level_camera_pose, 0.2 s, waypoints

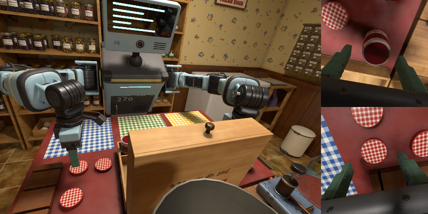R -232 391 381, 0 100 0, 33 0 -94, 76. L 293 361 433, -1 100 0, 34 0 -94, 76. Base. Camera 468, 5 45 89, 99 -11 0
R442598345500600500533500406076 L573590358499600500534500406076 B500500500

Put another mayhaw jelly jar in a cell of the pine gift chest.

L573594358499600499534500406076
